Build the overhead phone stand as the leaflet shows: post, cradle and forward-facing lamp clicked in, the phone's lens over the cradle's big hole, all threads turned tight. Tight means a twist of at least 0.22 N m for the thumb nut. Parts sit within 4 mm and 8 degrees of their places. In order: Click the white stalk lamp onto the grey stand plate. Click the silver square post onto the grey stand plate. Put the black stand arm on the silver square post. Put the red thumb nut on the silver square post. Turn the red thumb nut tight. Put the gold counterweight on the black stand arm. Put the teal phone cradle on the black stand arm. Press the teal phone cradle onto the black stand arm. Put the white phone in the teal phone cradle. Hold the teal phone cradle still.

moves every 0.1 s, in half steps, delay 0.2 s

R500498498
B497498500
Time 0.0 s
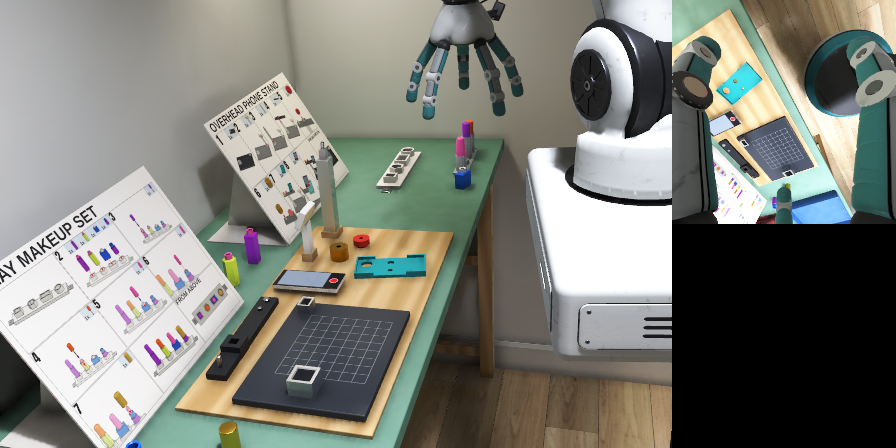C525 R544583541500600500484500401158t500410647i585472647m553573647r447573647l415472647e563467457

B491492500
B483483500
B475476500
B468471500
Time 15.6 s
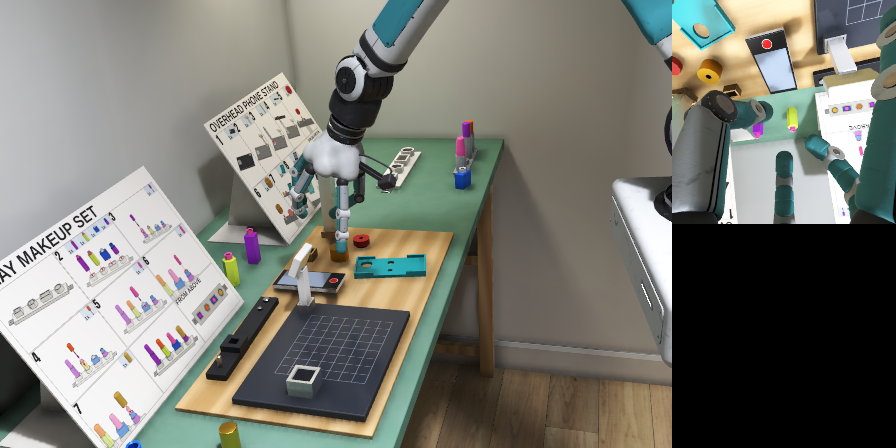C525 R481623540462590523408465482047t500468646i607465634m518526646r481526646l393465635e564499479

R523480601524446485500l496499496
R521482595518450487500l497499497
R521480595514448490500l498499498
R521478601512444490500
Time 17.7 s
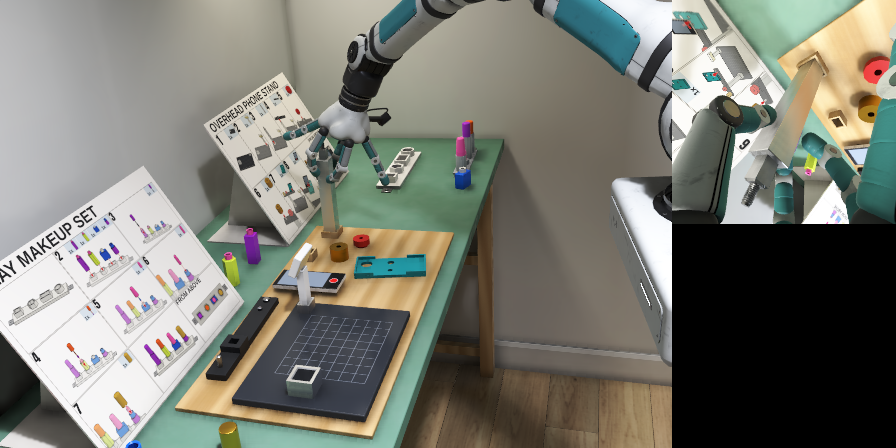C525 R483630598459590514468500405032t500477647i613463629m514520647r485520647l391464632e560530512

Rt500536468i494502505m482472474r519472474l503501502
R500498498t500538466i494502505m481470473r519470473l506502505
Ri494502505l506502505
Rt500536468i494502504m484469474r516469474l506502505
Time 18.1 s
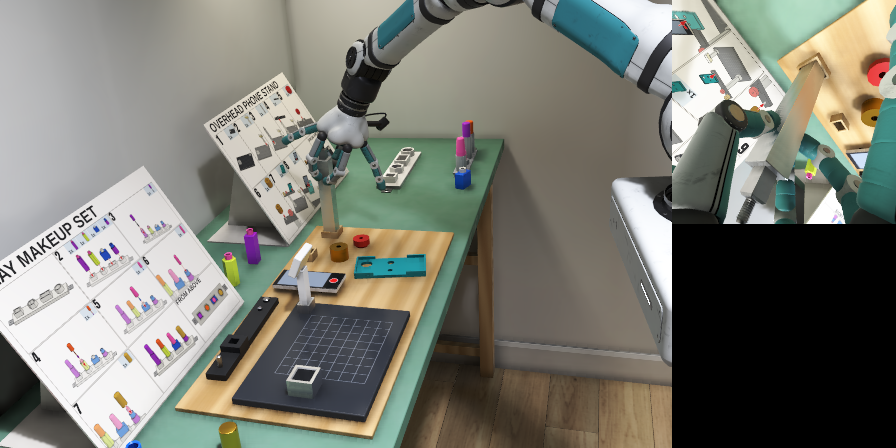C525 R482632598458590514468500405022t500481645i609465632m509517645r491517645l391465633e560531513

Ri494502504l506502504
R502494498i494502504m485468474r515469474l506502504
Ri493502504r515468474l506502504
R502494498i494502504r514468474l507502504
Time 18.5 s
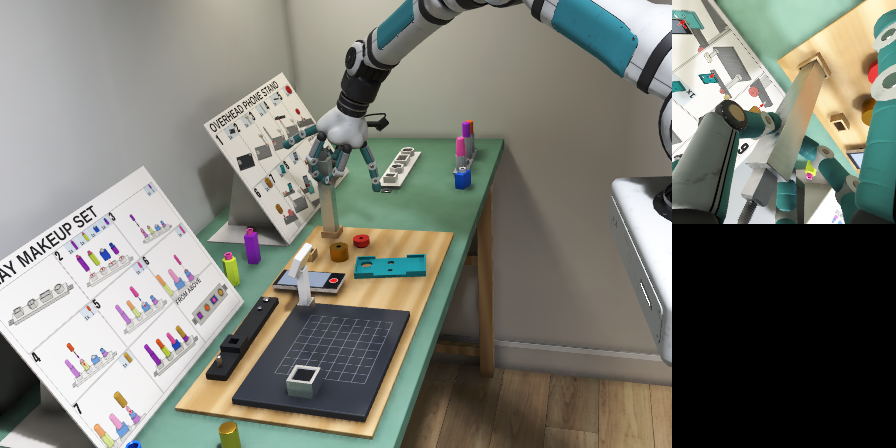C525 R482632598458590514468500405021t500482644i601467638m508517644r492517644l398467638e560531513

Ri494502503m486468474l506502504
Ri495502503
Ri495502503l503501502
Rr513468474l501500500
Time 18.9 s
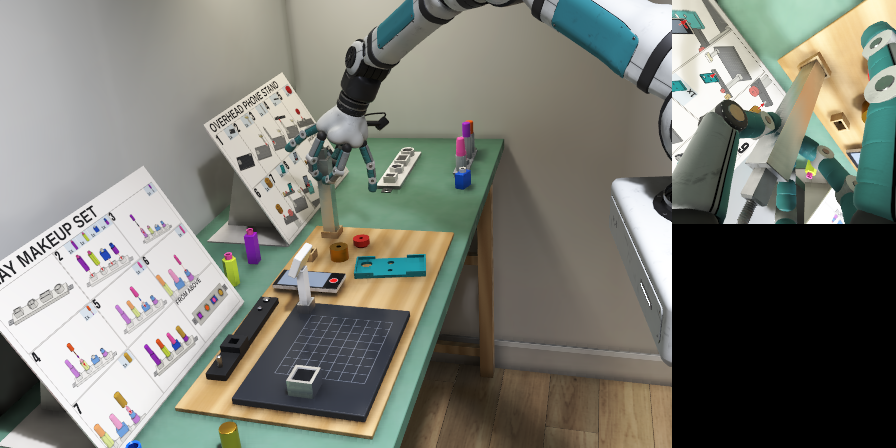C525 R482632598458590514468500405021t500482644i594469642m508517644r492517644l406469643e560531513

hold
R502490498m487467475r513468475
R502484498l502501501
R502472498
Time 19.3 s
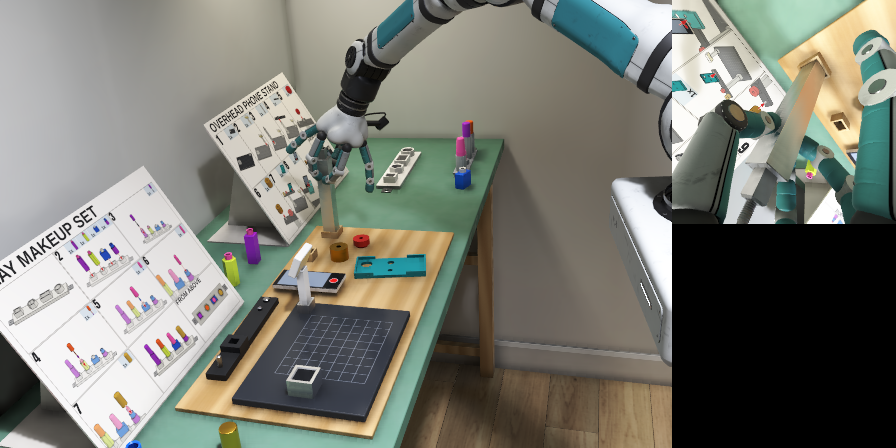C525 R482632598458590514468500405021t500482644i590471645m508517644r492517644l408470644e560531513

R502464496m488467475r512467475l503501501
R502456496
R502456498
R502470498
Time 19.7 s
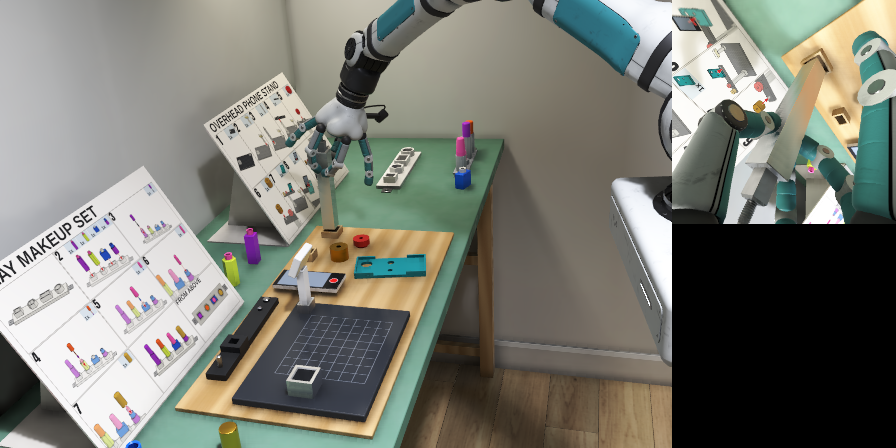C525 R482627598458590514468501405021t500482644i589471645m509517644r492517644l410471645e561529512

Rm489467475r511467475
hold
hold
Rr510467476
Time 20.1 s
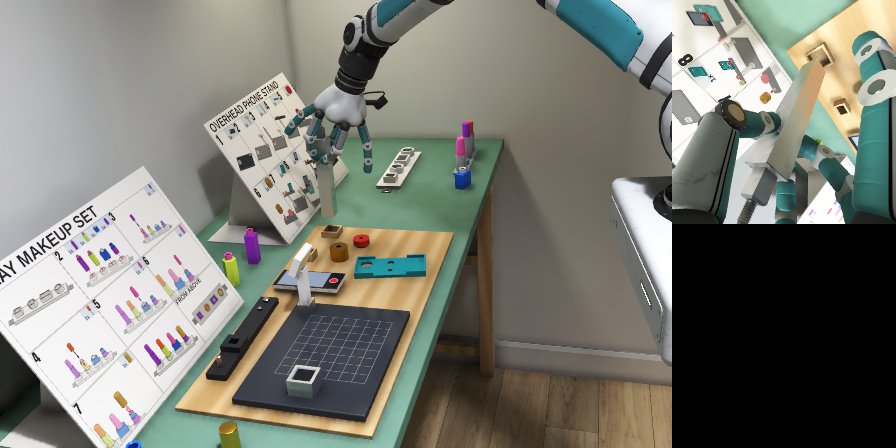C525 R482621598458590514468501405021t500482644i589471645m509517644r492517644l411471645e561526511

hold
Rm490467475r509467476
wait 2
R503494480m491467476r509467476
R505492458
R506488430
R509486408m492467476r508467477
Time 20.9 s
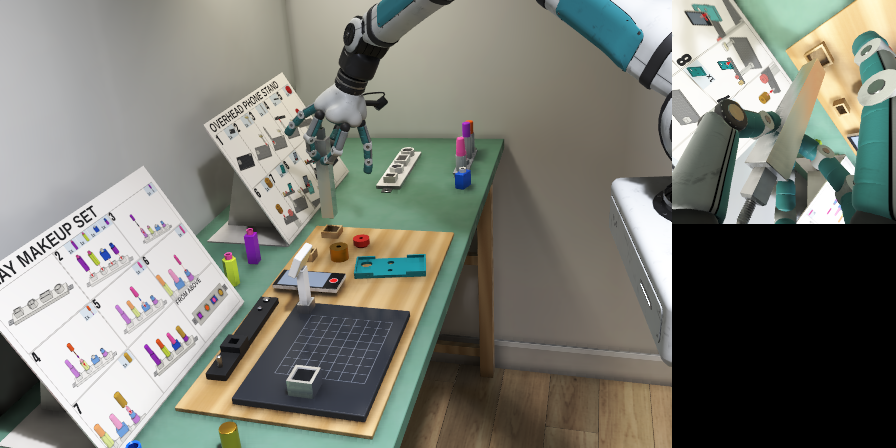C525 R482621597458590514468500405021t500482644i589471645m509516644r491516644l411471645e562525510

R511482390
R510482380
R510482376
R512482376r507467477
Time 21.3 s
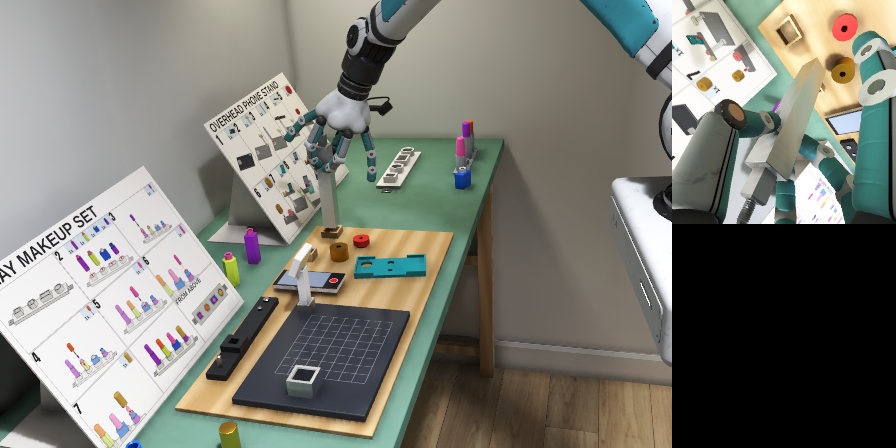C525 R484619578458590515468501405021t500481644i589471645m509516644r491516644l411471645e564511499

R510482376
R506484374m493466477r506467477
R502486374
R498488376
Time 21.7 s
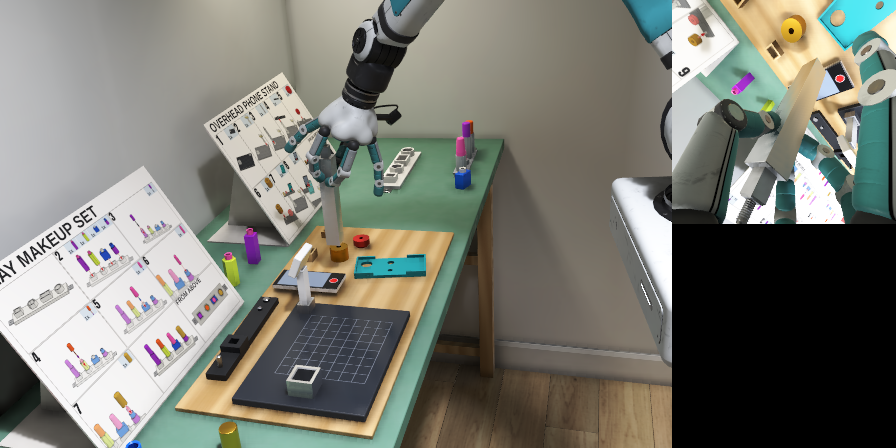C525 R486616551458590515468501405021t500481644i589471645m509516644r491516644l411471645e569498483

R494490376
R492490376498498500500
R488492376m495466477r505467478
R482494378
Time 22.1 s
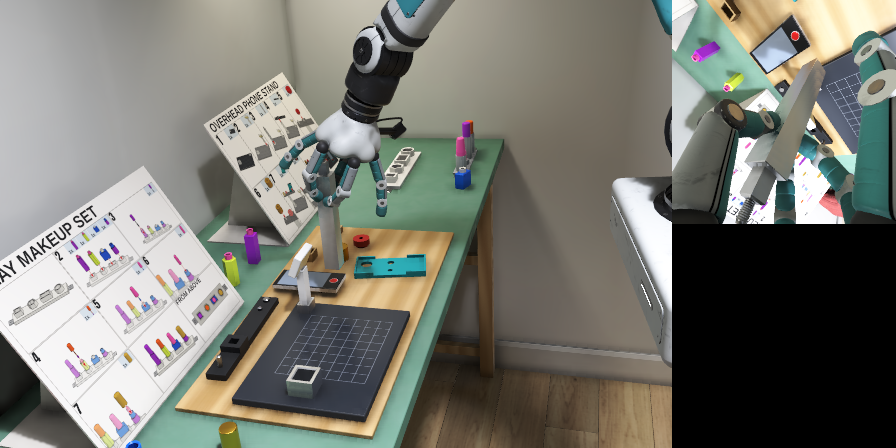C525 R485613523458590515468501405021t500481644i589471645m509516644r491516644l411471645e574490469

R476496379
R474498379498500500500
R474500379
R472500383
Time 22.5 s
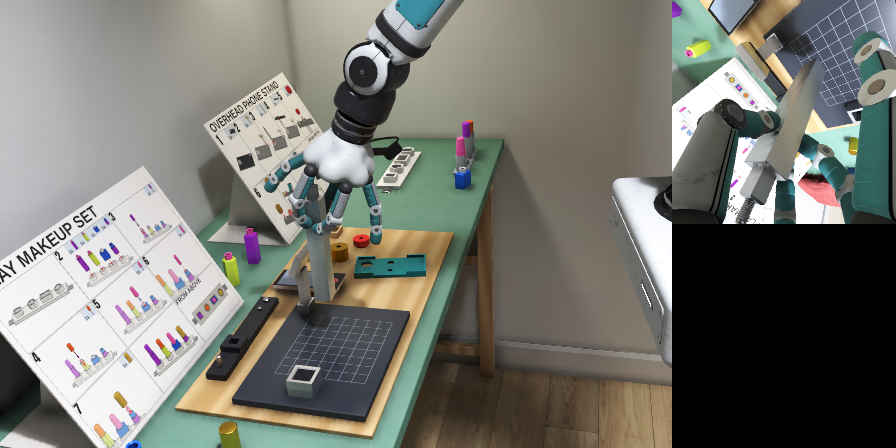C525 R481612496458590515469501405021t500481644i589471645m509516644r491516644l411471645e577487458

R477512399
R481524419m496466477r504467478
R491532452
R497532480
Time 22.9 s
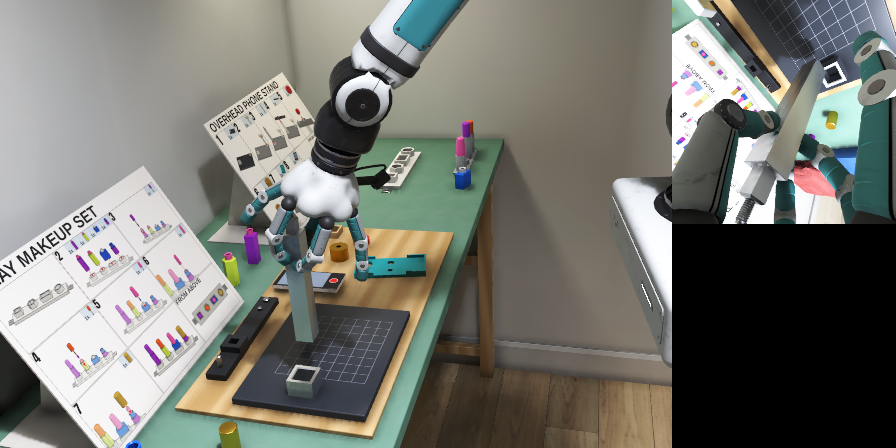C525 R475614470458590514469501405021t500481644i589471645m509516644r491516644l411471645e575487451

R502520496498500500500r503467478
hold
Rt500538467m497466478r502467479
hold
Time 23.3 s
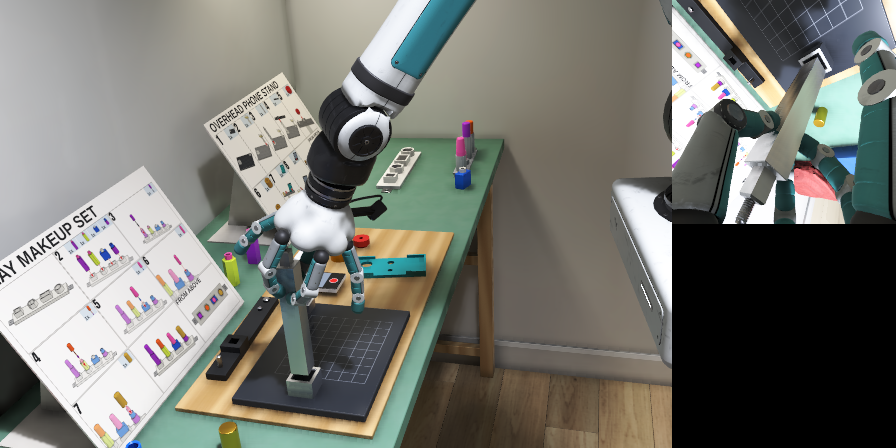C525 R473620463459590514469500405021t500481645i589471645m509516644r490516644l411471645e569490450

hold
hold
R502498504
R502498506
R502498506
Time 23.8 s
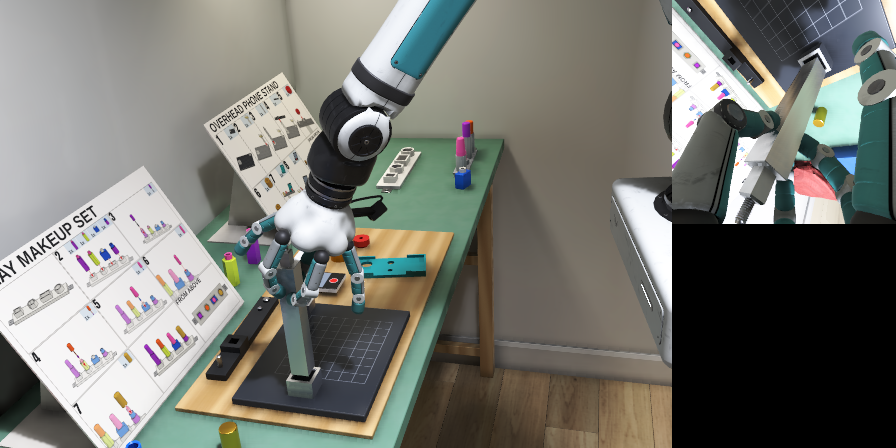C525 R474620464459590514469500405021t500481645i589471645m509516644r490515644l411471645e569490450

hold
hold
R502502500
R502506498502500502500
R502510500
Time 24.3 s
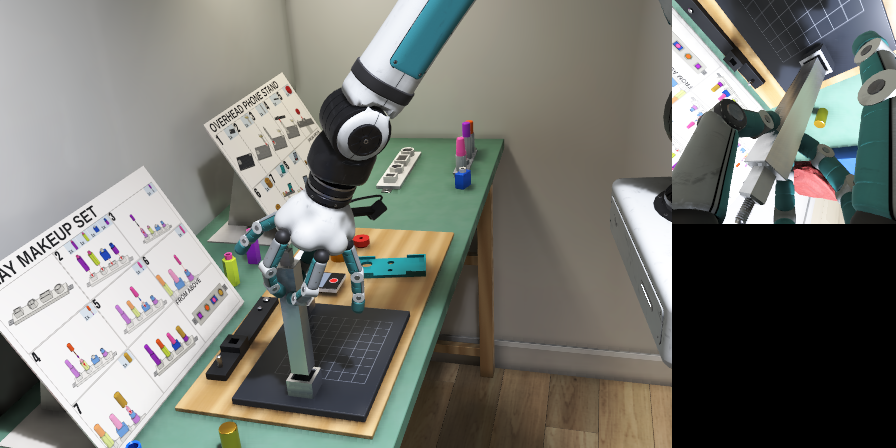C525 R473621464459590514469500405021t500481645i589471645m509516644r490515644l411471645e569490450

R504512500
R504516502
R502520502500498500500
R502522502
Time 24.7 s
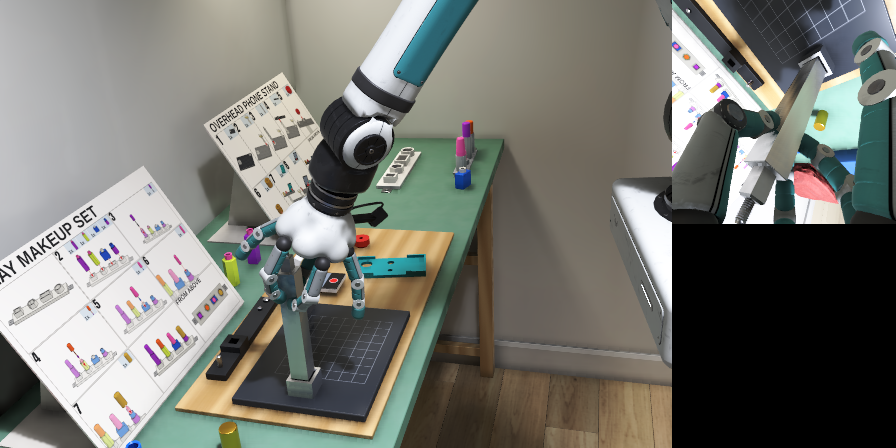C525 R473623464458590514469501405021t500481645i589471645m509516644r490515644l411471645e567490450

R502520502500496500500
R502518502
R500518502
R500520504m499466478r502467479
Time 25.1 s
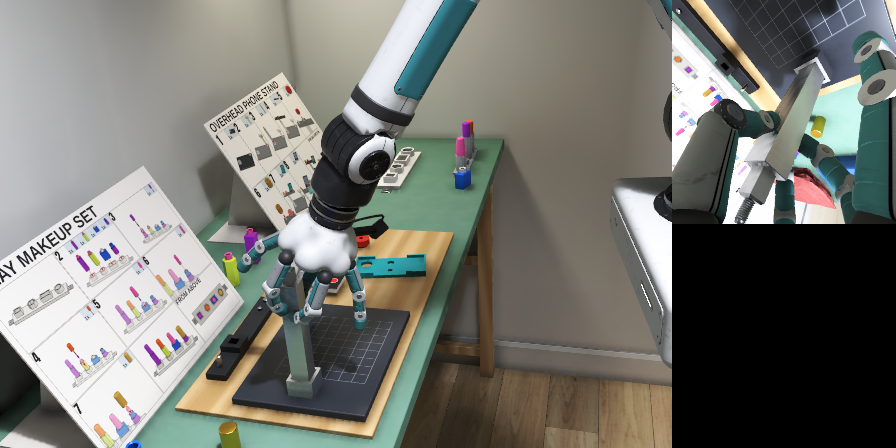C525 R473628464458590514471501404021t500481645i589471645m509516644r490515644l411471645e563492450

R500526504m482471474r520472474
R500528504
R498528504
R498526504
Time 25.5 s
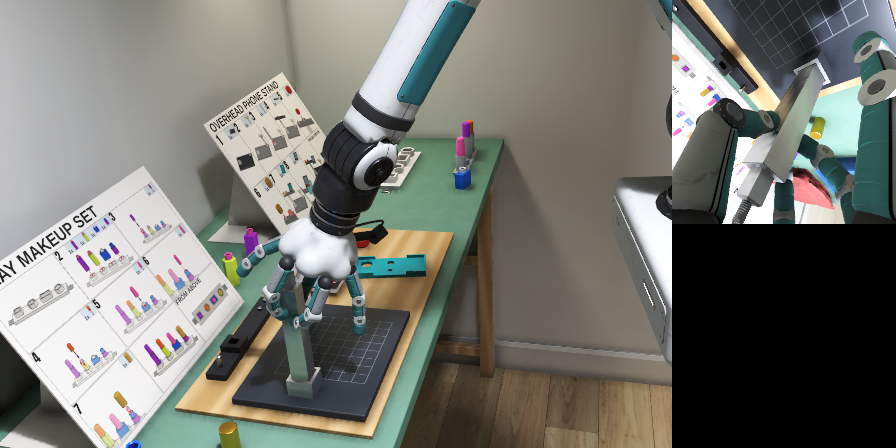C525 R473629464457589514471501404021t500481644i589471645m508516644r490515644l411471645e562493451

Rt500536469m486471476
R500514502
R502504502
R500494502
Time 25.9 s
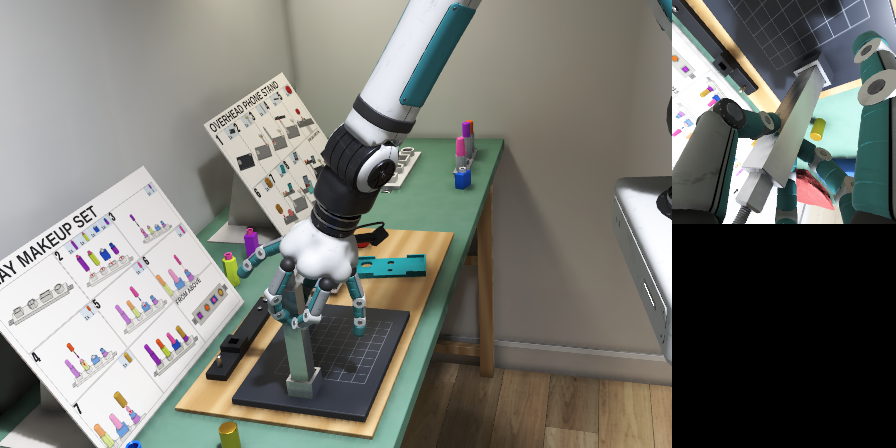C525 R473630464456589514471501404020t500482643i589471645m505517643r493517643l411471645e561493451

R502486500
R502486500
hold
hold
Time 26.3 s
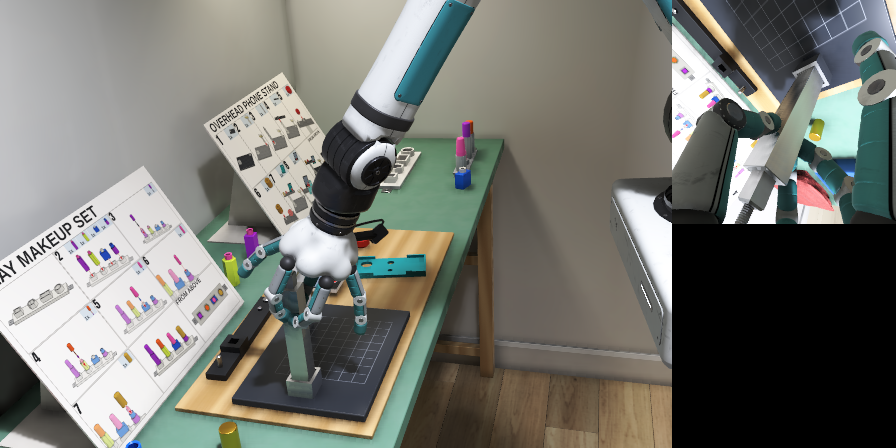C525 R474630464458590513471501404020t500482643i589471645m505517643r493517644l411471645e563493451

hold
R502492500t500529479m488477483r512477483
R502494498t500511494m495491495r505491495
Rt500499500m500499500r501500500
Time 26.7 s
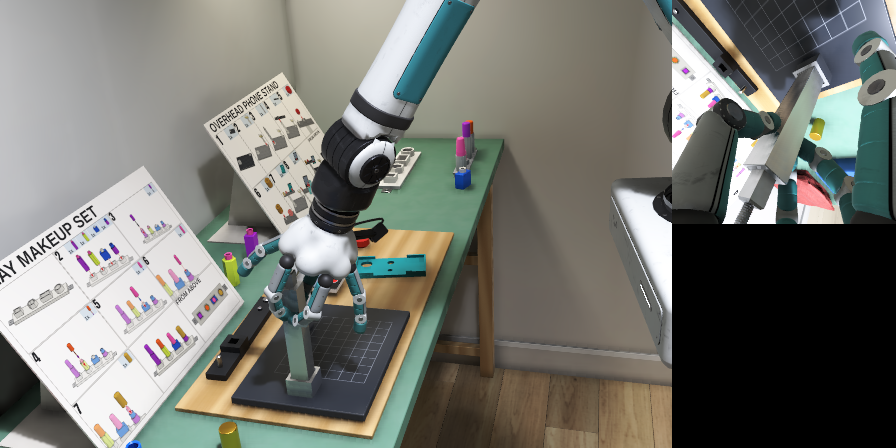C525 R473629464458590513471501404020t500482643i589471645m505517643r493517644l411471645e563493451

R504490500m500500499r500500499
R512478498t500500499m500501499r499500499
R522466495t500501499r499501499
R528452495t500499499m501502500r499502500
